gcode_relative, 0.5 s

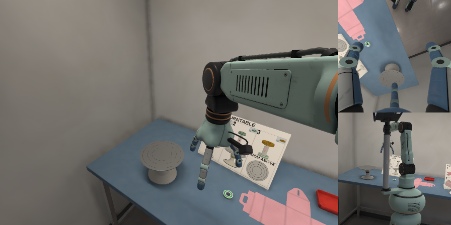R 416 82 383, 0 0 -100, 0 100 0, 142, tips 0 -82 147, 71 41 147, -71 41 147. Base. Head -1 28. Camera 63 208 737, 89 -2 -46, -2 -100 0

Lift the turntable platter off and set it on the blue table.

M100 (base) 63.1 -15.5 -0.2
